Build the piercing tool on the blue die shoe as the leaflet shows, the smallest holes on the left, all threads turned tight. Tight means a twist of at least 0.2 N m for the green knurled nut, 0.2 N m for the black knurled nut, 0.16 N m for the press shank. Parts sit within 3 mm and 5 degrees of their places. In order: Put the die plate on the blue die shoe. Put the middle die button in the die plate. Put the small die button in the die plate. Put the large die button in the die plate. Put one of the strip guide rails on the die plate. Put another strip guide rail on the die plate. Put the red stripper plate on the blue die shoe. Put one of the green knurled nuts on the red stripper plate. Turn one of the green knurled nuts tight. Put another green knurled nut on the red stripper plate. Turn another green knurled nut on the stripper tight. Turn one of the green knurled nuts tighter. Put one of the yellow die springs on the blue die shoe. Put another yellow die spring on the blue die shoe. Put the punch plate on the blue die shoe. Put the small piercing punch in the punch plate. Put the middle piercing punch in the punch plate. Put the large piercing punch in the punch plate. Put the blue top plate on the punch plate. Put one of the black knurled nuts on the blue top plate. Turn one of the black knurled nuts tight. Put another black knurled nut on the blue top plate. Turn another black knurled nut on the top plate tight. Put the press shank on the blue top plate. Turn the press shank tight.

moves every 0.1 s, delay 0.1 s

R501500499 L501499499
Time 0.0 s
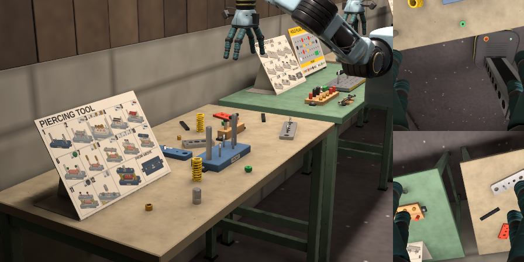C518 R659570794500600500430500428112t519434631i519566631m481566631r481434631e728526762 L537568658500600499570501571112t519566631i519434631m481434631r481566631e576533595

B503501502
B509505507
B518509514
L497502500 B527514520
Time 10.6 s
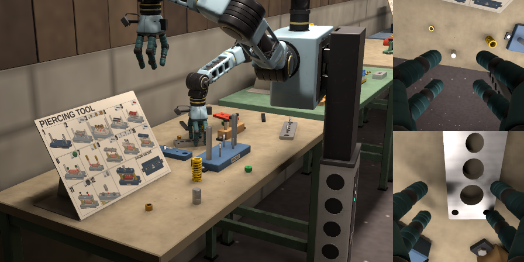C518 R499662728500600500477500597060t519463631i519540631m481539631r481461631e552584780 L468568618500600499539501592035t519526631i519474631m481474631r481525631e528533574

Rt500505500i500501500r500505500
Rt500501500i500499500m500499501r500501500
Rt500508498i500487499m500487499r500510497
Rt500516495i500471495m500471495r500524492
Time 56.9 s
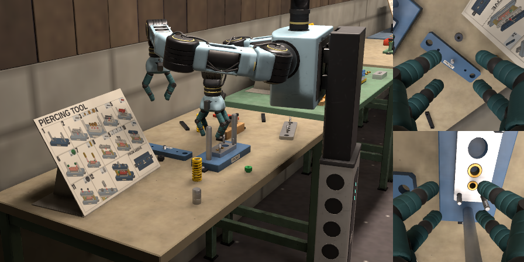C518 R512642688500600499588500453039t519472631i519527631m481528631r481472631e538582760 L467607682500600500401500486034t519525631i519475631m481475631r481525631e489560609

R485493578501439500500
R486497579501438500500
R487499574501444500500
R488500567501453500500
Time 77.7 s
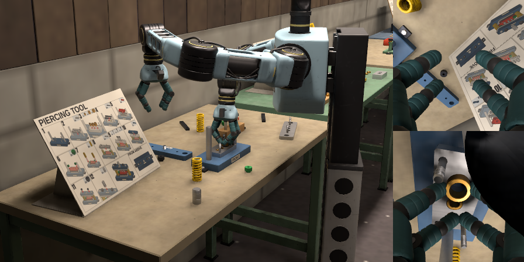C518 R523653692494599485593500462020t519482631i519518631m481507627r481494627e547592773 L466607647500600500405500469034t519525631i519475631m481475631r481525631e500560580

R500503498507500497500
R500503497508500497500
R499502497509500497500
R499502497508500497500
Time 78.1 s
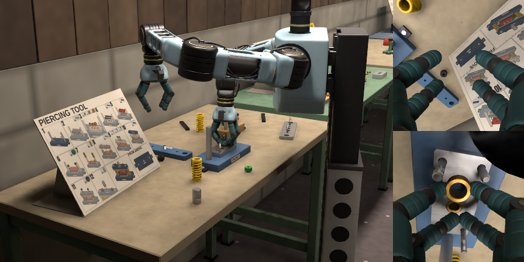C518 R523653692496600491593500462020t518482631i519518631m481507627r481494627e543592769 L466607647500600500405500469034t519525631i519475631m481475631r481525631e500560580

hold
hold
Ri500483493m500497499r500503499
hold
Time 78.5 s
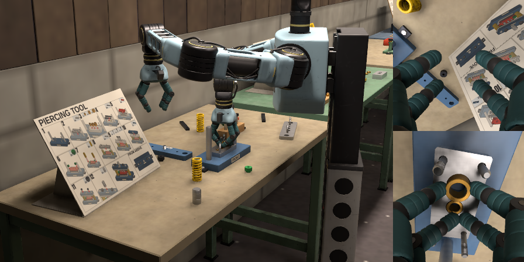C518 R522654691500600500593500462020t519482631i519518631m481507627r481494627e540592765 L466607647500600500405500469034t519525631i519475631m481475631r481525631e500560580

hold
Rt500505498i500491497m500499499r500501499
Rt500501500i500501500m500500499r500499500
Rt500498500i500502500m500502500r500498500
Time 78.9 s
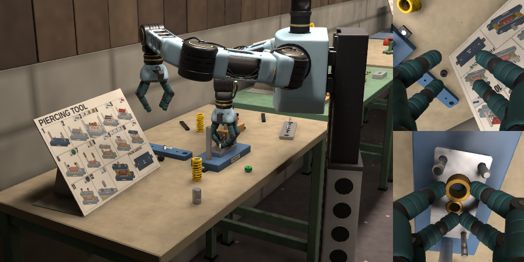C518 R522654691500600500593500462020t519481631i519518631m481508627r481494627e539592765 L466607647500600500405500469034t519525631i519475631m481475631r481525631e500560580

Rt500496500i500504500m500504500r500496500
Rt500494500i500505500m500509502r500490502
Rt500494500i500506500m500511503r500488503
Rt500495500i500506500m500511503r500489503
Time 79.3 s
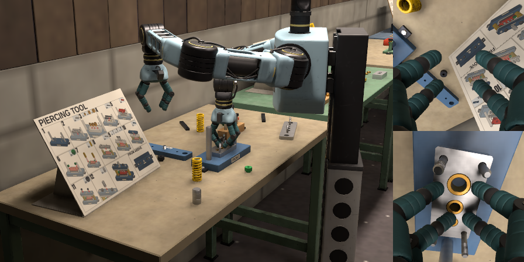C518 R522654691500600500593500462029t519477631i519522631m481513628r481487628e539592765 L466607647500600500405500469034t519525631i519475631m481475631r481525631e500560580

Rt500496500r500492502
R501497500i500503500m500505501r500495501
R501493500t500501500i500501500m500503501r500496501
R501488500t500504499i500494499m500496499r500504499e497491500
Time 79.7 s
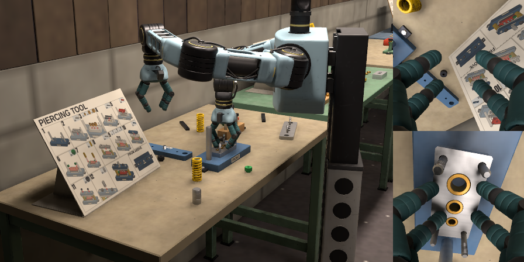C518 R522654691500600500593500462038t519472631i519526631m481522630r481478630e539592765 L466607647500600500405500469034t519525631i519475631m481475631r481525631e500560580

R501486500t500510498i500485497m500487497r500513497
R501487500t500501500i500498500m500498500r500502500
Rt500499501i500503501m500506501r500494501
hold
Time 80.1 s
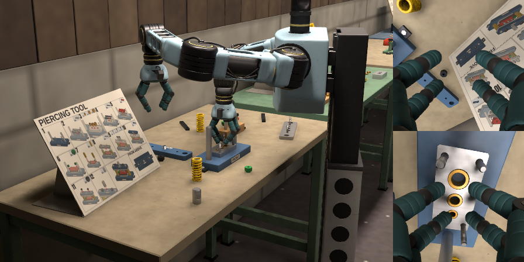C518 R522650691500600499593500462025t519478630i519519630m481517629r481483629e539590766 L466607647500600500405500469034t519525631i519475631m481475631r481525631e500560580

hold
Rm500502501
hold
R501498500
R501494500
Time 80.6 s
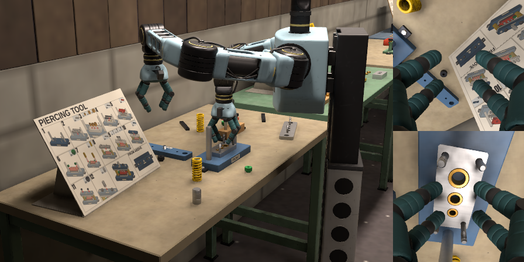C518 R522649691500600500593500462031t519476631i519523631m481524631r481476631e539589766 L466607647500600500405500469034t519525631i519475631m481475631r481525631e500560580

R501487500
R501475500
R501466500
R502467500
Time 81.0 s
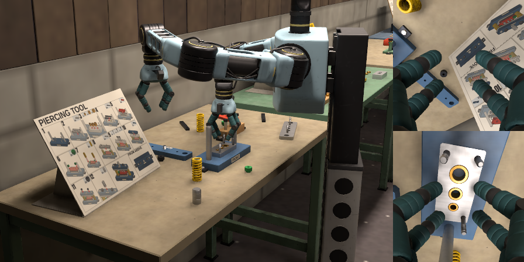C518 R522644691500600499593500462031t519476631i519523631m481524631r481476631e538588766 L466607647500600500405500469034t519525631i519475631m481475631r481525631e500560580

R501473500
R501484500
R501492500
hold
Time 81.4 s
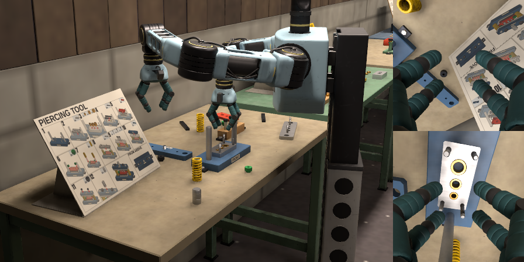C518 R522636691499600499593500462031t519476631i519523631m481524631r481476631e537584766 L466607647500600500405500469034t519525631i519475631m481475631r481525631e500560580

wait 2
Ri500501501m500501500
Rt500494502i500507502m500506501r500494502
Rt500483503i500520504m500520503r500480504
Rt500467502i500529502m500531502r500471503
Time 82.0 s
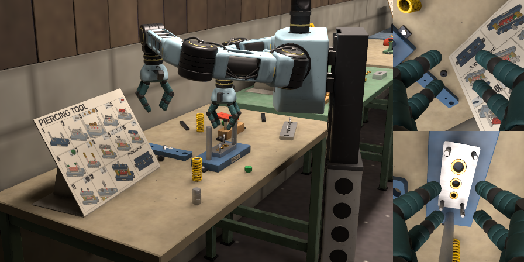C518 R522636691500600500593500462039t519472632i519527632m481527632r481473632e537584766 L466607647500600500405500469034t519525631i519475631m481475631r481525631e500560580

Rt500467498i500535498m500532499r500465498
Rm500525497r500474497
Rt500489497i500515497r500485497
Rt500495499
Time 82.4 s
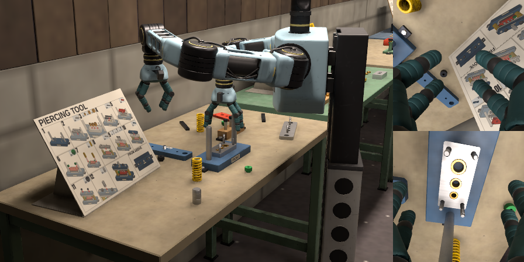C518 R522636691500600500593500462108t519437631i519562632m481561632r481438632e537584766 L466607647500600500405500469034t519525631i519475631m481475631r481525631e500560580

hold
R501498500t500505500i500495499m500495499r500505499
R501491501t500513501i500489500m500489500r500511500
R501482504t500512500i500489500m500489500r500511500
R502466516501499500500t500511500i500489500m500489500r500511500
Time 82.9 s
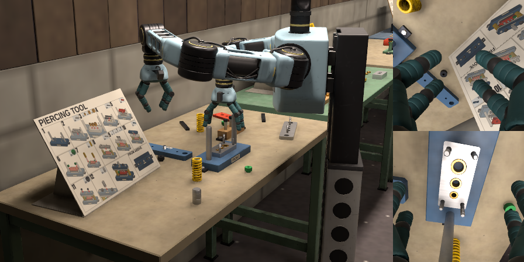C518 R522636691500600500593500462109t519438631i519563631m481562631r481438631e537584766 L466607647500600500405500469034t519525631i519475631m481475631r481525631e500560580

R502451531501498500500t500510500i500489500m500489500r500511500
R504440551501497500500t500511494i500489497m500490497r500511497
R507435566500496500500t500511489i500489492m500489492r500511492
R510440576500496499500t500516482i500486485m500486485r500514485
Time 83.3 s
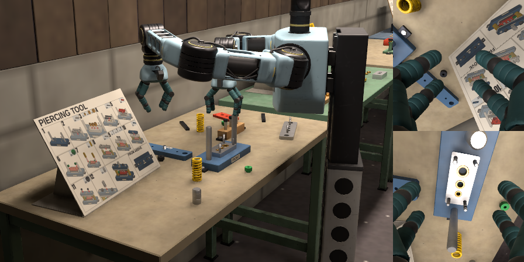C518 R522624697499600500593501463079t519453631i519549631m481548631r481451631e542577772 L466607647500600500405500469034t519525631i519475631m481475631r481525631e501560580

R513449579500495499500t500514485i500485483m500485483r500515483
R515466579501495499500t500510489i500488486m500488486r500512486
R517480579501495499500t500508495i500491491m500491491r500509491
R520491578501495499500t500503498i500492495m500493495r500507495
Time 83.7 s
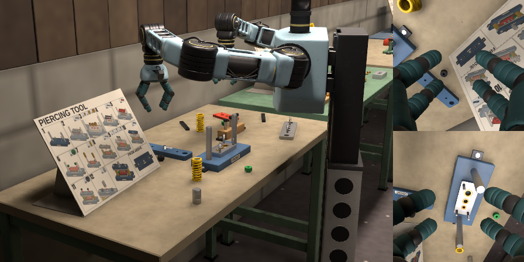C518 R526605723499600499595500469040t519473611i519530614m481530614r481471614e565571786 L466607648500600500405500469034t519525631i519475631m481475631r481525631e501560580

R523496577502496499500t500503499i500497498m500498498r500502498
R525499576502496500500i500497499m500497499r500503499
R527500575502496500500t500502499i500499499m500499499r500501499
R530503574501495500500t500504498i500496497m500496497r500504497e571495486
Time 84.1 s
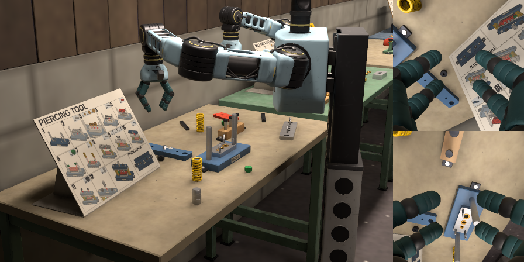C518 R531603745500600499596500473030t519477609i519524610m481524610r481476610e593569790 L466607648500600500405500469034t519525631i519475631m481475631r481525631e500560580

R532508573501495500500t500501500i500499499m500499499r500501499
R535522572501495500500t500499500m500499500
R537537572502496500500t500498501i500501501r500500501
R540550570502496500500e547496474
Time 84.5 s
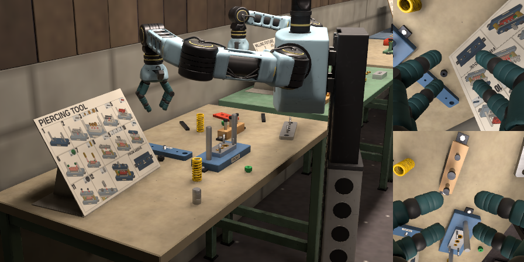C518 R541605771499600498598500479026t519479608i519521608m481522608r481478608e615567785 L466607648500600500405500469034t519525631i519475631m481475631r481525631e500560580

R543557570502495500500e536497477
R546562568502495500500
R548564567502495500500
R550564565502495500500
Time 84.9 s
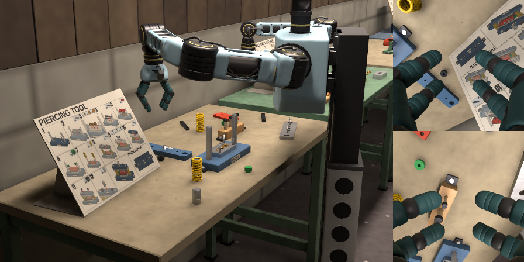C518 R554622794500600498599500484028t519478609i519522609m481522609r481478609e628566777 L466607648500600500405500469034t519525631i519475631m481475631r481525631e500560580

R550564561502496500500e504503497
R543564551503497500500e498506502
R534561538503497500500e493509506
R522551522
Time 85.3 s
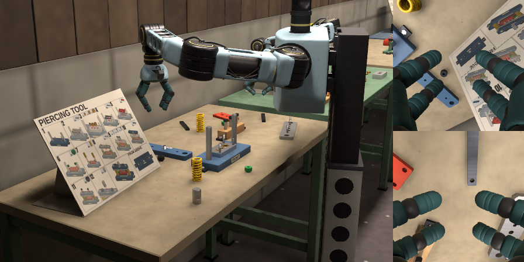C518 R568643813499600498599500488028t519478609i519522609m481522609r481478609e631566775 L466607648500600500405500469034t519525631i519475631m481475631r481525631e500560580

R513538511
R507523503
hold
hold
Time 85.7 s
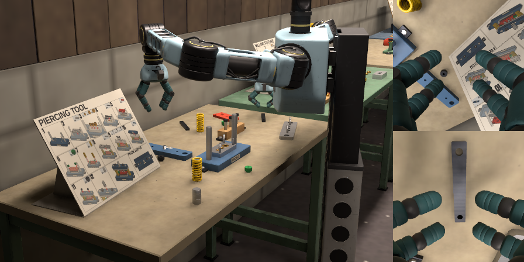C518 R574657819500600499600500490028t519478609i519522609m481522609r481478609e628568777 L466607648500600500405500469034t519525631i519475631m481475631r481525631e500560580

hold
hold
R500503499
R500507499
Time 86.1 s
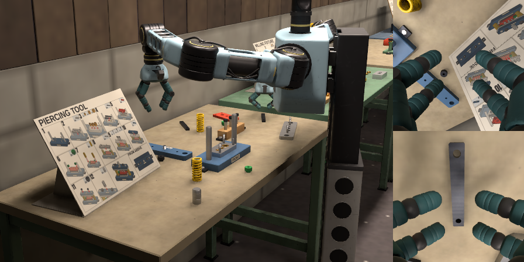C518 R574658819500600500600500490028t519478609i519522609m481522609r481478609e628568777 L466607648500600500405500469034t519525631i519475631m481475631r481525631e500560580

R500514498500500499500
R500521497
R500526497500499499500
R500527498t500505500i500495500m500495500r500505500
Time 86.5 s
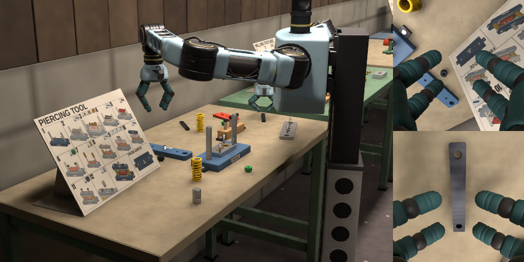C518 R574662819500600500600500490028t519478609i519522609m481522609r481478609e626569779 L466607648500600500405500469034t519525631i519475631m481475631r481525631e500560580

R501522498
R501516498t500505500i500495500m500495500r500505500
Rt500504500i500495500m500495500r500505500
Rt500503499i500496498m500496498r500505498
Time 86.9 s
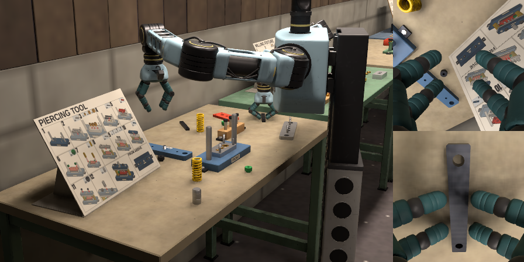C518 R574670818501600500600499491019t519483609i519518609m481517609r481483609e622570781 L466607648500600500405500469034t519525631i519475631m481475631r481525631e500560580

Rt500505496i500491494m500491494r500509494
Rt500505496i500491494
Ri500493496
Rt500503499m500493497r500506497
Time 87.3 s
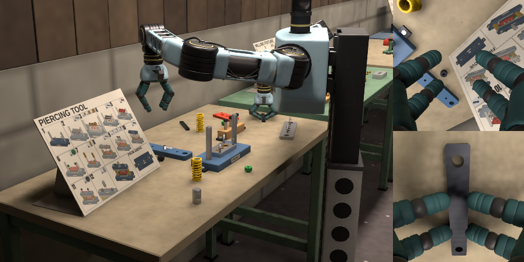C518 R573671818501600500600499491012t519486607i519514607m481514607r481486607e622570781 L466607648500600500405500469034t519525631i519475631m481475631r481525631e500560580

Rm500493496
R501500500
R501494500e504501498
R500486499e507501496
R494471494500501500500e511497493
R485456487e514495491
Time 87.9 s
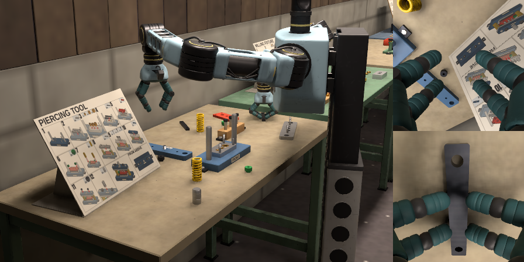C518 R573669818501600500600499491012t519485608i519514607m481514607r481486608e623570781 L466607648500600500405500469034t519525631i519475631m481475631r481525631e500560580

R471444476500503500500i500495497m500494497
R458439466500504500500m500495497
R449437457500505500500
R446437452500506500500
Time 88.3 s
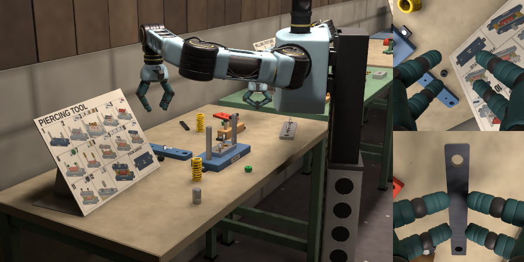C518 R566654813500600500599500489012t519486608i519514607m481514607r481486608e627568778 L466607648500600500405500469034t519525631i519475631m481475631r481525631e500560580

R447438448499507500500e483504511
R450440445499507500500
R453450443499507500500m500495497r500506496
R456462442500507500500i500496497
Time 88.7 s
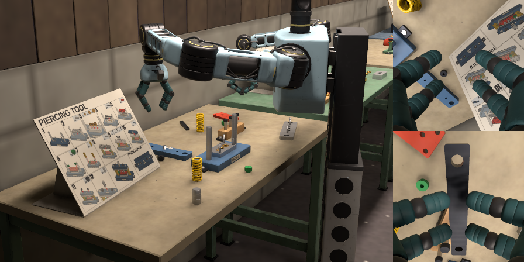C518 R546633795500600500598500481012t519486608i519514607m481514607r481486608e622568781 L466607648500600500405500469034t519525631i519475631m481475631r481525631e500560580

R460476440499507500500
R463487439499506500500
R467494438499506500500
R470498437499506500500
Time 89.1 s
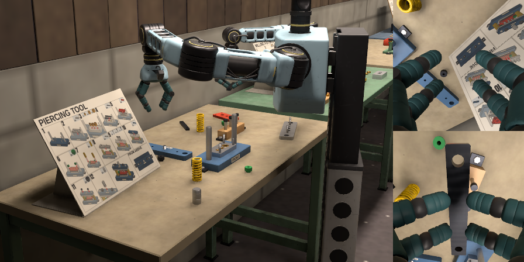C518 R534625779500600500597500474012t519486608i519514607m481514608r481486608e611569787 L466607648500600500405500469034t519525631i519475631m481475631r481525631e500560580

R474499435499507500500
R477499434499507500500
R481499433500507501500
R484499432500507501500e442504499
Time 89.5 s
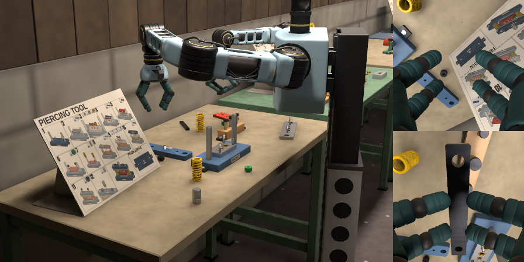C518 R524625757501600500594499466012t519486608i519514607m481514608r481486608e595571790 L466607648500600500405500469034t519525631i519475631m481475631r481525631e500560580

R488499430499507501500e441503495
R492499429499507500500e438501490
R496499428499506500500
R499499428499506500500
